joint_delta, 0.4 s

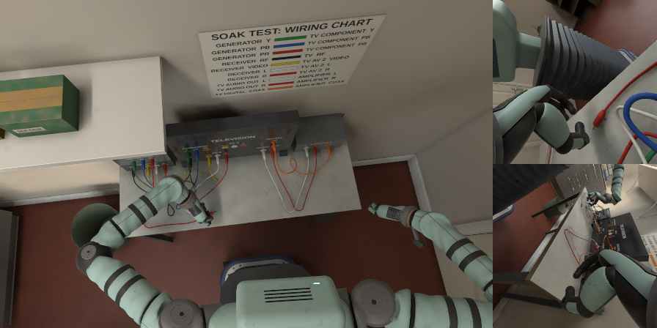R joints 90 127 -115 129 147 -28 -100, 343 -400 124, 39 -12 -91, 29 96 0, 9, tips 14 24 91, 15 54 92, 5 37 62. L joints 61 67 -67 105 145 -83 -104, 395 179 50, 16 -38 -91, 92 39 0, 8, tips 15 -24 91, 15 -54 91, 5 -36 62. Torso joints 201. Base. Camera 226 63 1218, 28 -3 -96, -11 -99 0

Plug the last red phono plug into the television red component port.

Ri500500500m500499500 L497496497495498494495500t500500500i499501500m500500500
